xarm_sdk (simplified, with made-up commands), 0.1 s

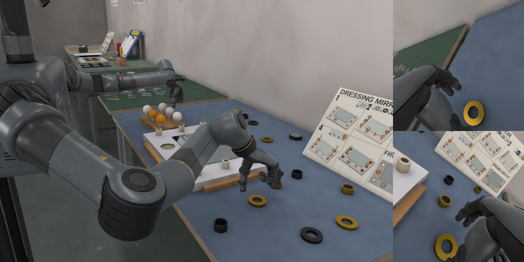R 635 -159 57, 0 -1 -100, 100 5 0, 74, tips 17 2 124, 28 92 124, 6 92 125, -13 40 67. L 571 673 74, 0 0 -100, -51 -86 0, 73, tips 17 -2 124, 28 -91 124, 6 -92 124, -13 -40 67. Base. Camera 267 -827 507, 25 90 -36, 97 -26 1
right.set_servo_cartesian([635.0, -158.8, 57.3, 179.9, 0.4, 92.8])
right.set_gripper_position(653)
right.move_thumb(16.9, 1.7, 123.5)
right.move_index(27.7, 91.9, 124.4)
right.move_middle(5.6, 92.1, 124.6)
right.move_ring(-13.1, 40.2, 66.5)
left.set_servo_cartesian([570.7, 673.0, 73.9, -179.8, -0.1, -30.6])
left.set_gripper_position(649)
left.move_thumb(17.0, -1.9, 123.5)
left.move_index(27.7, -91.5, 124.4)
left.move_middle(5.6, -92.0, 124.3)
left.move_ring(-13.1, -40.3, 66.6)
base.move(0.0, 0.0, 0.0)

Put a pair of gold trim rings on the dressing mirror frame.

right.set_servo_cartesian([634.8, -159.1, 57.3, 179.9, 0.4, 92.8])
right.set_gripper_position(656)
right.move_thumb(17.1, 1.5, 123.5)
right.move_index(27.4, 91.5, 124.3)
right.move_middle(5.6, 91.8, 124.6)
right.move_ring(-13.1, 40.2, 65.8)
left.set_servo_cartesian([578.8, 681.9, 57.9, -179.2, -0.1, -26.8])
left.set_gripper_position(652)
left.move_thumb(17.0, -1.5, 123.5)
left.move_index(27.5, -91.5, 124.3)
left.move_middle(5.6, -91.9, 124.5)
left.move_ring(-13.0, -40.3, 65.8)
